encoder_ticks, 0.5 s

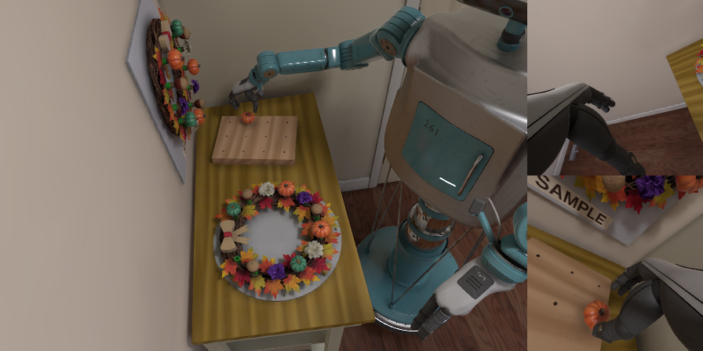R joints -19 43 37 94 27 -66 37, 301 -664 118, 0 1 -100, 55 -83 -1, 61, tips 15 9 125, 21 85 126, 4 85 125. L joints 120 67 -109 134 66 -73 72, 421 250 357, 0 0 -100, -100 0 0, 96, tips 15 12 123, 21 -106 124, 4 -106 125. Torso joints 405. Base. Camera 743 291 1046, -27 -55 -79, -83 55 -10
1830,2533,2466,3117,2352,1298,2466,61,15,9,125,21,85,126,4,85,125,3411,2806,813,3573,2804,1215,2863,96,15,12,123,21,-106,124,4,-106,125,405,0,0,2048

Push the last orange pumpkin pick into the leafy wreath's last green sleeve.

1833,2527,2463,3090,2343,1324,2461,62,15,8,124,21,85,126,4,85,125,3411,2806,813,3573,2804,1215,2863,96,15,12,123,21,-106,124,4,-106,125,405,0,0,2048
